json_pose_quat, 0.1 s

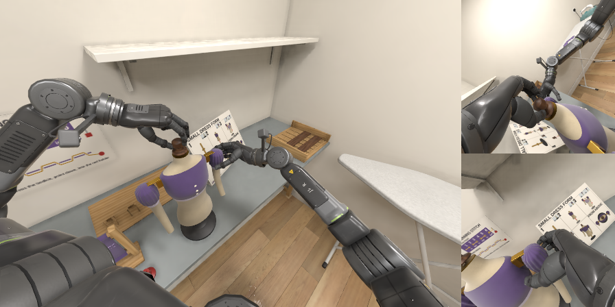R 432 264 321, -56 76 -34, 81 59 -2, 78, tips 15 0 124, 21 94 125, 4 93 125, -12 94 122, -28 95 107. L 317 318 446, 37 -18 -91, -56 74 -37, 24, tips 14 -28 124, 23 -66 125, 5 -67 125, -10 -43 56, -22 -42 51. Base. Camera 68 40 690, 70 33 -63, 42 -91 0
{"right": {"position": [0.432, 0.264, 0.321], "rotation": [0.516, -0.379, -0.726, -0.253], "gripper": 0.078, "thumb": [0.015, 0.000, 0.124], "index": [0.021, 0.094, 0.125], "middle": [0.004, 0.093, 0.125], "ring": [-0.012, 0.094, 0.122], "little": [-0.028, 0.095, 0.107]}, "left": {"position": [0.317, 0.318, 0.446], "rotation": [0.147, -0.326, 0.922, -0.150], "gripper": 0.024, "thumb": [0.014, -0.028, 0.124], "index": [0.023, -0.066, 0.125], "middle": [0.005, -0.067, 0.125], "ring": [-0.010, -0.043, 0.056], "little": [-0.022, -0.042, 0.051]}, "base": [0.000, 0.000, 0.000]}

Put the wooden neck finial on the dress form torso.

{"right": {"middle": [0.004, 0.094, 0.125]}, "left": {"position": [0.317, 0.318, 0.445], "rotation": [0.146, -0.326, 0.922, -0.149], "gripper": 0.009, "thumb": [0.015, -0.044, 0.119], "index": [0.023, -0.058, 0.122], "middle": [0.006, -0.059, 0.122], "little": [-0.022, -0.042, 0.050]}}
